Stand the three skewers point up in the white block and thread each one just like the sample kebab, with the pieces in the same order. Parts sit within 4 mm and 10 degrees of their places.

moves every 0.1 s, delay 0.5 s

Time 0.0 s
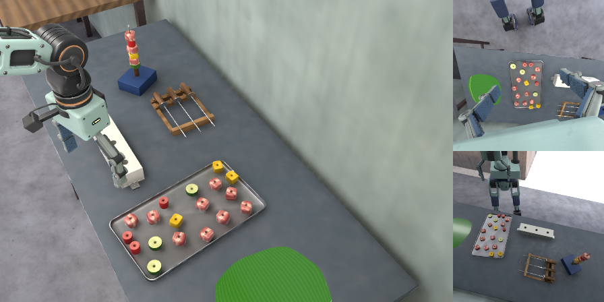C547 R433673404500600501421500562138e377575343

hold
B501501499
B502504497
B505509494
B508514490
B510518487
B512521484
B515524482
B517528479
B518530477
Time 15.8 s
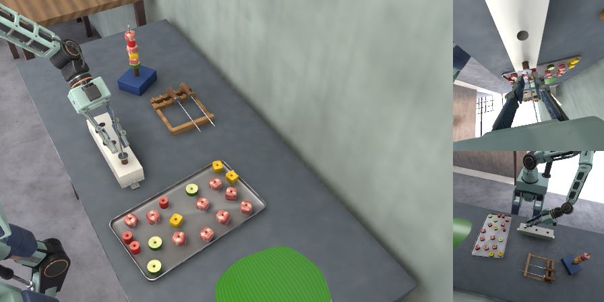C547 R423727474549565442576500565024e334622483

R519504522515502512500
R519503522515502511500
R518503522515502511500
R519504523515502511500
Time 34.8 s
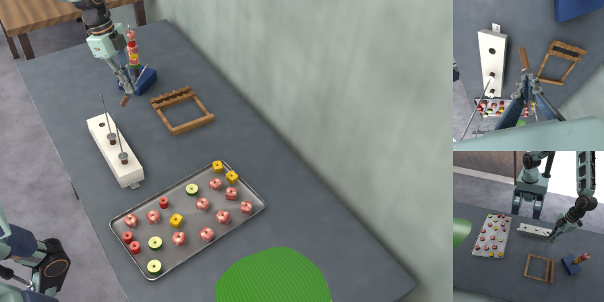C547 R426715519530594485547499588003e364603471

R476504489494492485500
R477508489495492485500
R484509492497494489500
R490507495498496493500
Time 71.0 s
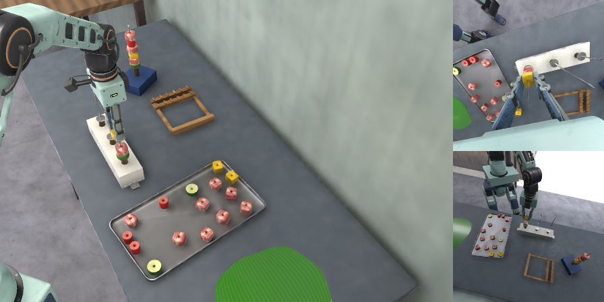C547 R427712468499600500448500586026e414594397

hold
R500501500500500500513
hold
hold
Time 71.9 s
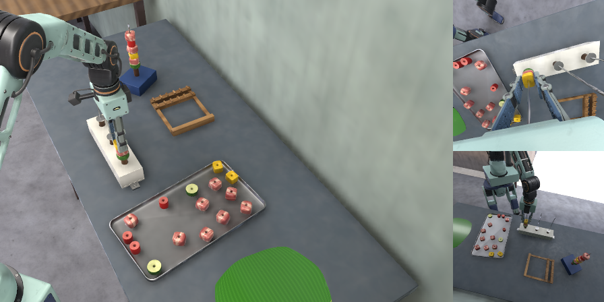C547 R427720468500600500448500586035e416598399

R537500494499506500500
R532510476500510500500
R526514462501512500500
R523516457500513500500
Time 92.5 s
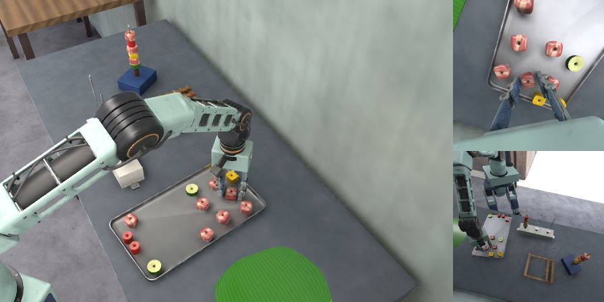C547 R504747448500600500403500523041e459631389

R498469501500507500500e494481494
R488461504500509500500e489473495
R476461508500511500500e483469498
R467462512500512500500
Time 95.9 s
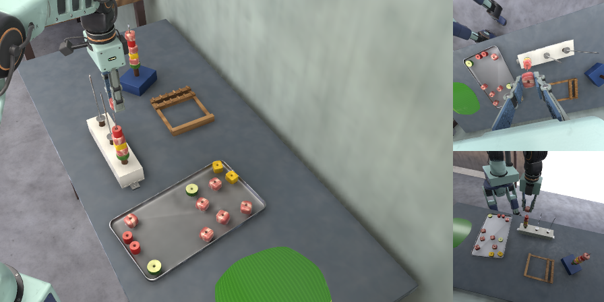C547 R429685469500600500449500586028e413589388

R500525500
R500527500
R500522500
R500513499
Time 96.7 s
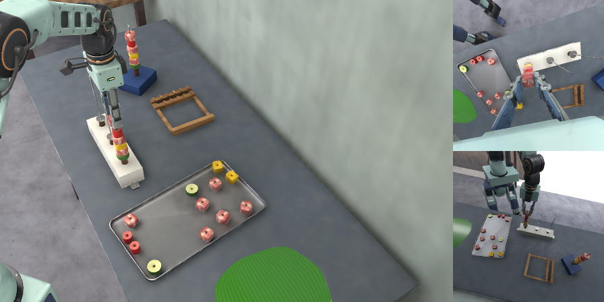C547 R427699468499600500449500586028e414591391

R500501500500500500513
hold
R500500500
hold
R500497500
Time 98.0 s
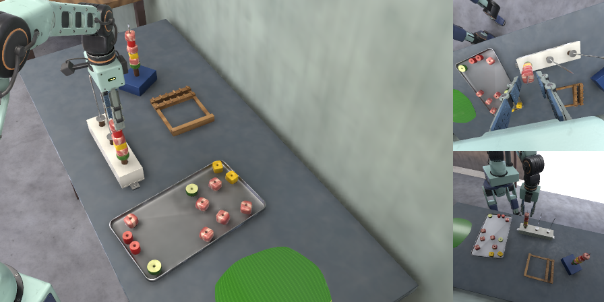C547 R428696469500600501449499586042e414590391

R530534482502516491500
R530533481502516491500
R529533481501516490500
R530533481500516490500
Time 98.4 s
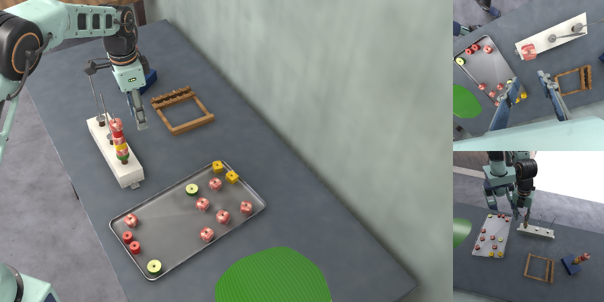C547 R444700469506600503461500592049e418593392

R529532482500515490500
R528531482500515491500
R522525485500512493500
R515516491499508495500
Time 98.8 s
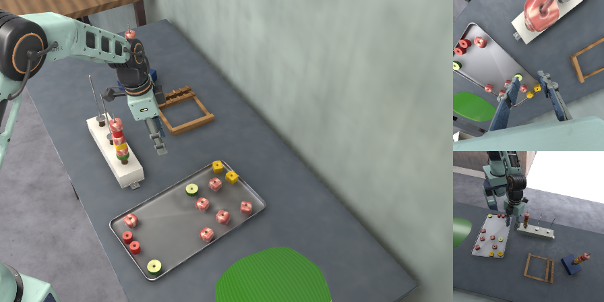C547 R458715462519598503485500599049e418595395

R507508495499504497500
R503503498
hold
hold
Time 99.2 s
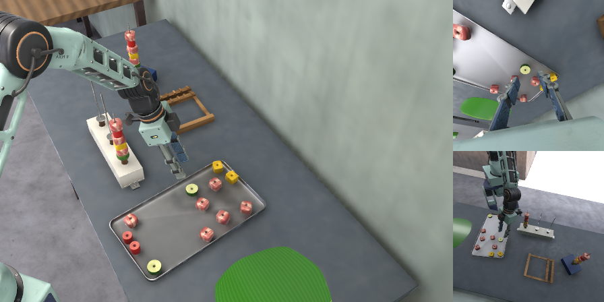C547 R471729454532595497509500600049e416602404

hold
R500511501500500499500
R500522502
R500526502
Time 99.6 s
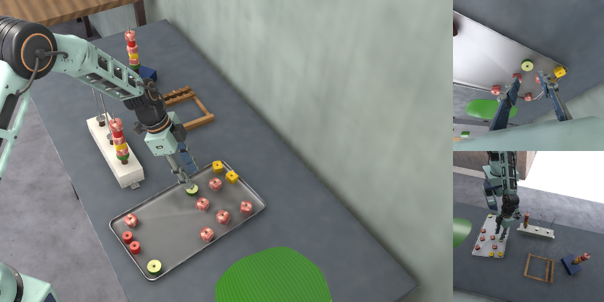C547 R475734451536593493517500599049e416605408

R501522501
R500517499e503510506
R499512500e503507504
R499507500e501504502
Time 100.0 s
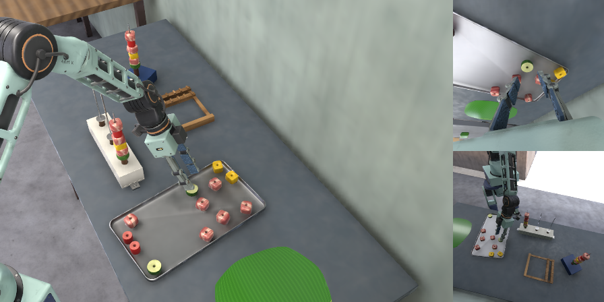C547 R475737452537593493517500599049e415607409

Re500501501
hold
R500499500500500500481
hold
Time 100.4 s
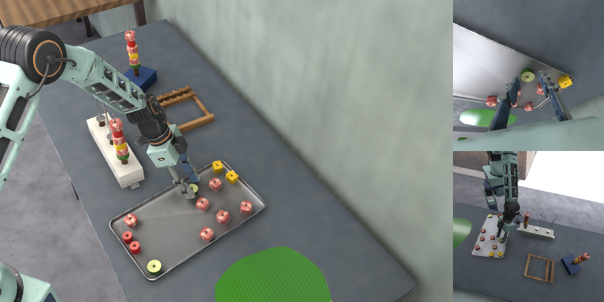C547 R475746452537593493517500599049e416613414

R500500500
hold
hold
hold
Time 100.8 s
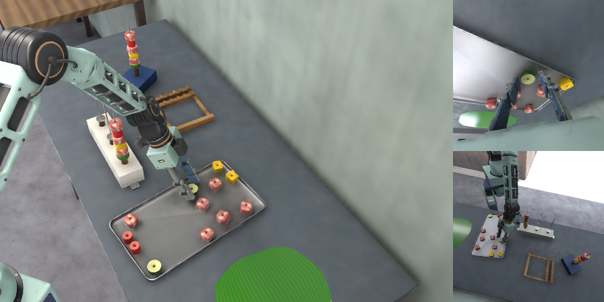C547 R475747452537593493517500599049e416614414

R500497500
R500484500500497500500
R500468501500494500500
R498455502500492500500
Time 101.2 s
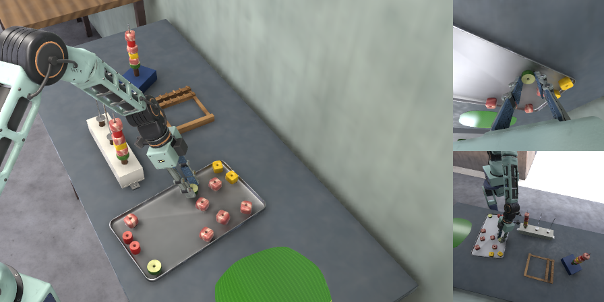C547 R475747452537593493517500599034e416614414

R494450504500491500500
R490450507500491500500
R485451511499490501500
R480454514499490501500e491478475
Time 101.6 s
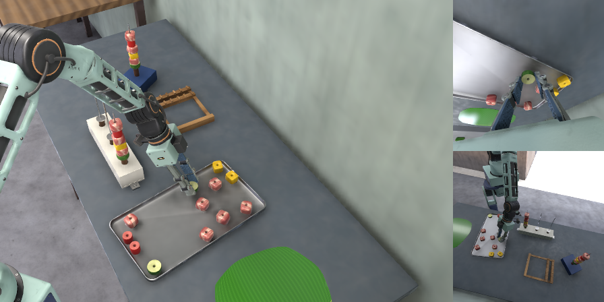C547 R475743452537593495514500599034e416612413

R476457517500490500500e490481478
R473460520500491500500
R470463521500491500500
R468464522500490500500
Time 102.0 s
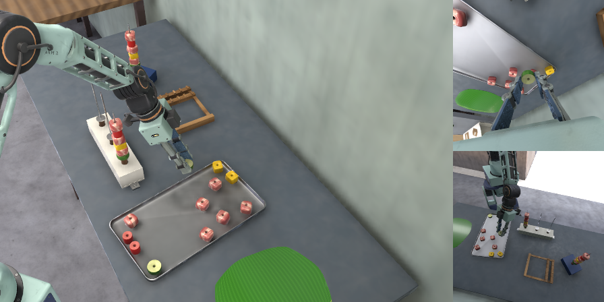C547 R471721454538592501499499600034e413598401

R468464522500490500500
R466468524499490501500
R463474526499490501500
R460481528500490500500
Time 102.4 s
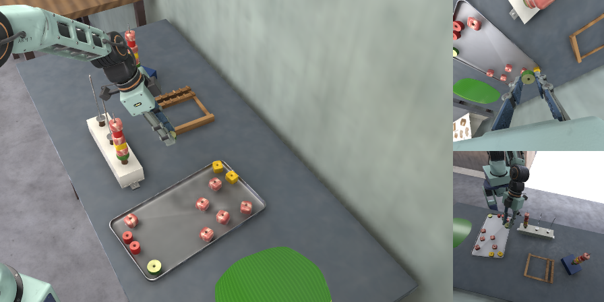C547 R460702462537592506484500599034e408589392

R457487530501489500500
R456495530500489500500
R458501528500490500500
R470504521500493500500
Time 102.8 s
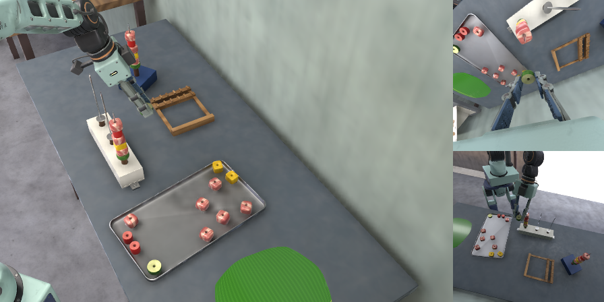C547 R445687471536593511469500595034e402585387

R481503514501496500500
R490502507501498501500
R495501503
R498501501500499500500
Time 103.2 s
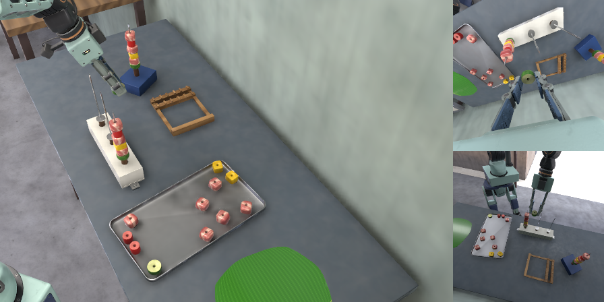C547 R426682484534593517454501589034e397586390

hold
R500500500
hold
hold
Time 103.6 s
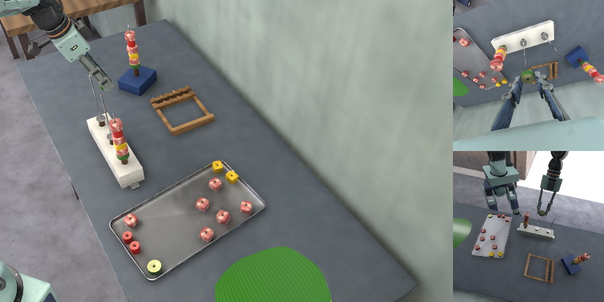C547 R418684489533593519449500586034e395588394

R494502496
R489504492
R492507494
R498509497500500501500
R500512500
R499514500
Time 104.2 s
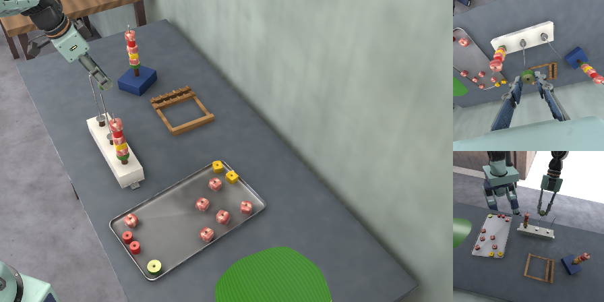C547 R418684489533593519449500586034e395589395

R499524500
R500534500e503510513
R501542500
R500544499
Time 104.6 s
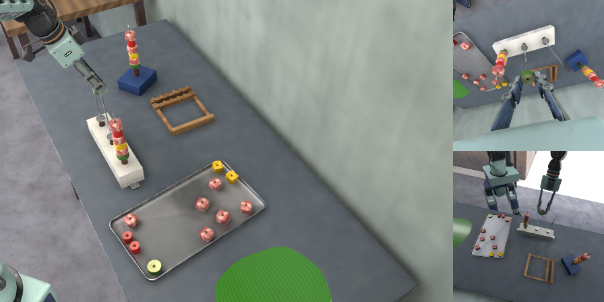C547 R415687487532593519449500586034e394588394

R499545499
R500545499
R500540500
R500533500
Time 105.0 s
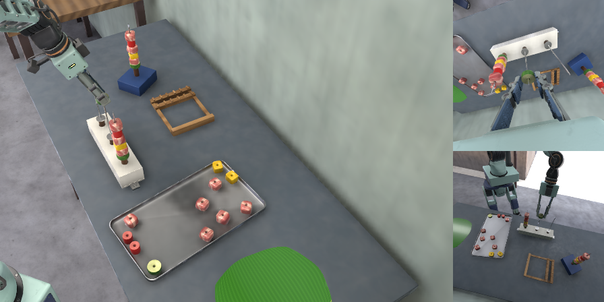C547 R415697487532593519449500586034e394591398

R500524499
R500514499
R499506500
hold
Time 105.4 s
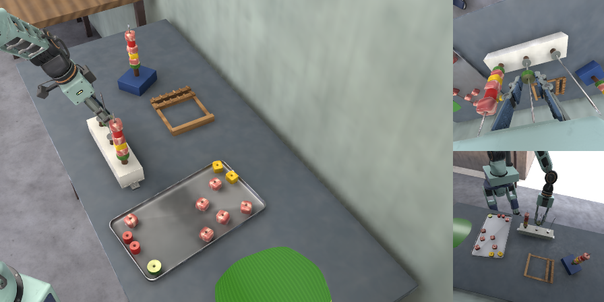C547 R415717487532593519449500586034e394598406

hold
R500501500500500500514
hold
hold
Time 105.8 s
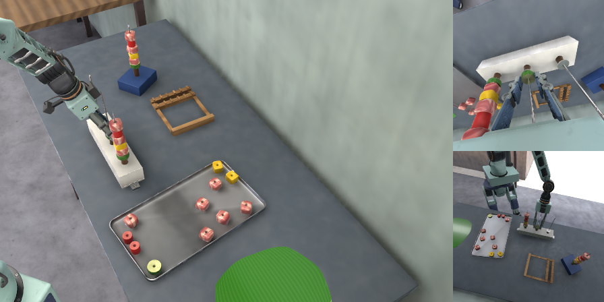C547 R415728487532593519449500586034e392603411

hold
R501496500
R500482500
R500466500
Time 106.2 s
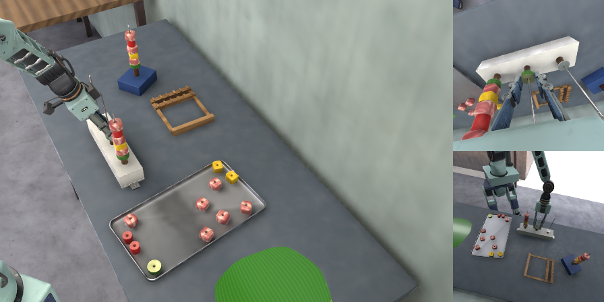C547 R415728487532593519449500586034e392603411

R500454500e507480479
R500448500e507480477
R500445501e504480476
R500444501
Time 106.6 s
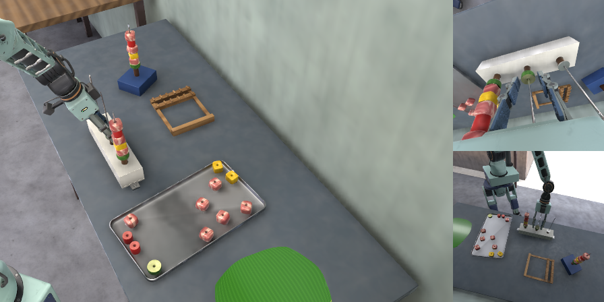C547 R415728487532593519449500586048e392603411

R503447499
R508451495499501500497
R520469486499508500500
R531489478500515500500
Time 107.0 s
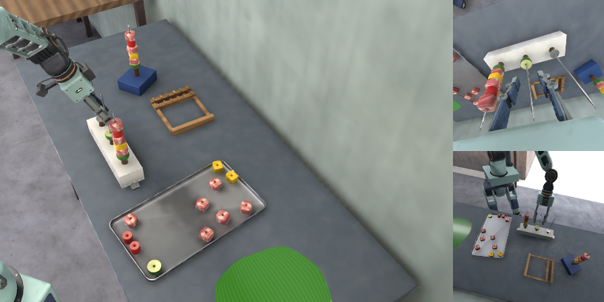C547 R415710487532593520449500586048e394595402

R539509473500516500500
R541520470500515500500
R540525470499514500500
R539527471499513499500
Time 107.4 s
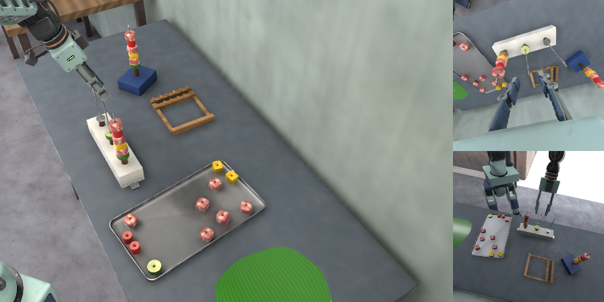C547 R417686486532593519449500586047e395587392

R538528472500513499500
R539528471500514500500
R538528472500514500500
R539529472500514499500e517509508
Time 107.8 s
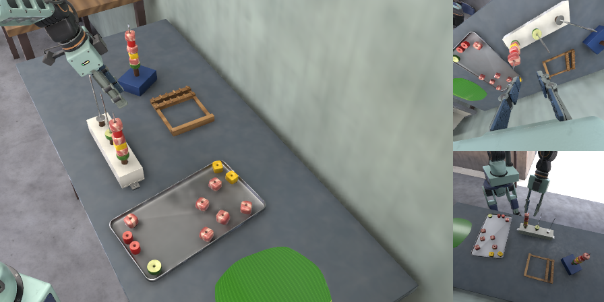C547 R432687475535593512469499595045e397585389

R537528472500514499500
R538528471500514500500
R538527472500514500500
R538528472500515500500
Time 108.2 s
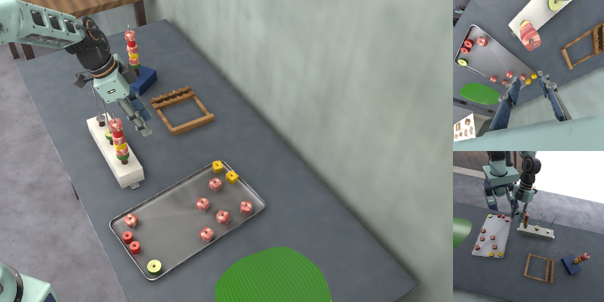C547 R449699463537593504489500599045e402587390

R538528472500515500500
R538528471500514499500
R537528472500514499500
R535527473500514499500
